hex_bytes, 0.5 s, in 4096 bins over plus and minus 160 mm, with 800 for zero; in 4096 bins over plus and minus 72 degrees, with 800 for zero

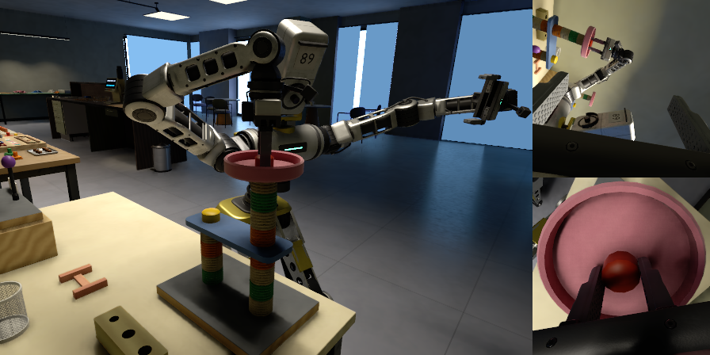R -1 149 642, -1 100 0, 11 0 -99, 37. L 585 33 931, -81 -2 -59, 10 -99 -10, 110. Base. Camera 533, 1 28 96, 100 -2 0

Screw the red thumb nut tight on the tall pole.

7F98048027FB7FBEA9BED800800800800800800000800800800
